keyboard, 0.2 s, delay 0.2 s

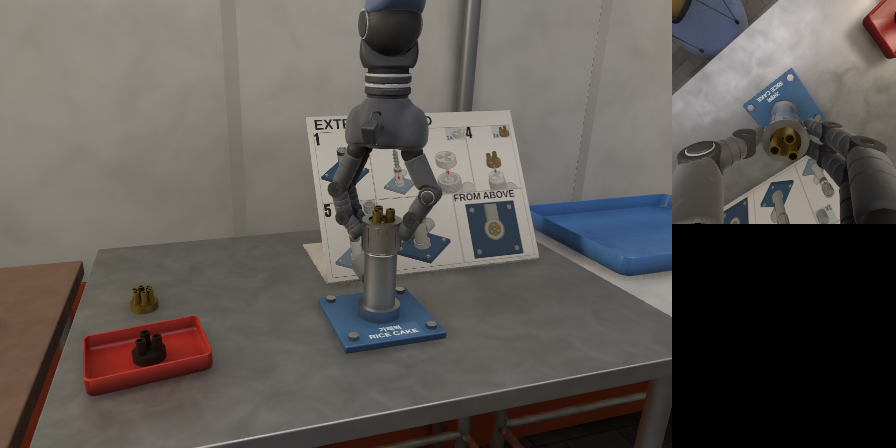R 67 247 715, 0 100 0, -91 0 40, 45, tips 0 -34 176, 15 34 178, -15 34 178. Camera 401, 0 33 95, 100 -1 0

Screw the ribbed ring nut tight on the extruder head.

> e1 x15
